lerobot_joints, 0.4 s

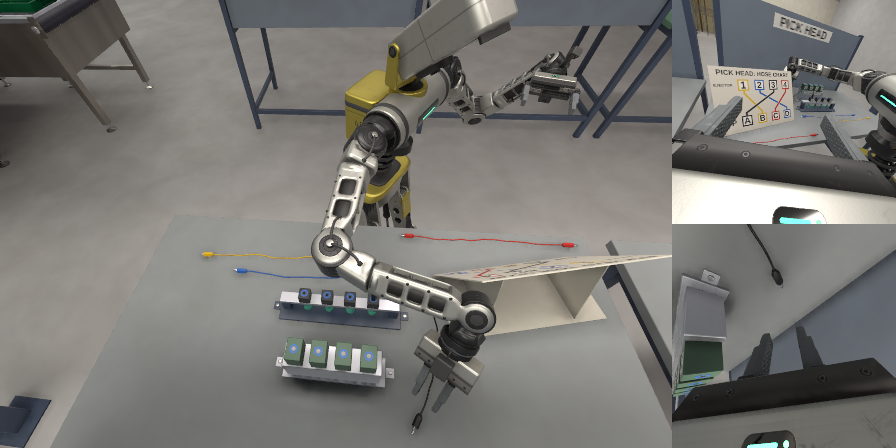R joints 62 70 -60 86 -140 98 -73, 453 -582 144, 4 -65 -76, 99 -8 13, 34. L joints 18 39 23 117 -58 86 -37, 366 223 335, 20 -98 -7, -98 -20 -1, 110. Torso joints 466. Base. Camera 387 -743 842, -39 45 -80, 79 61 -5
{"right_j1.pos": 62.1, "right_j2.pos": 69.9, "right_j3.pos": -60.2, "right_j4.pos": 86.2, "right_j5.pos": -139.8, "right_j6.pos": 98.4, "right_j7.pos": -72.8, "right_grip.pos": 31, "left_j1.pos": 18.1, "left_j2.pos": 38.9, "left_j3.pos": 22.9, "left_j4.pos": 116.7, "left_j5.pos": -57.5, "left_j6.pos": 85.6, "left_j7.pos": -37.0, "left_grip.pos": 100, "t1.pos": 465.9, "forward.pos": 0.0, "left.pos": 0.0, "turn_left.pos": 0.0}

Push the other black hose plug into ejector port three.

{"right_j1.pos": 58.7, "right_j2.pos": 64.2, "right_j3.pos": -65.4, "right_j4.pos": 77.5, "right_j5.pos": -145.4, "right_j6.pos": 90.7, "right_j7.pos": -79.7, "right_grip.pos": 31, "left_j1.pos": 18.1, "left_j2.pos": 38.9, "left_j3.pos": 22.9, "left_j4.pos": 116.7, "left_j5.pos": -57.5, "left_j6.pos": 85.6, "left_j7.pos": -37.0, "left_grip.pos": 100, "t1.pos": 466.0, "forward.pos": -0.2, "left.pos": 0.0, "turn_left.pos": 0.0}
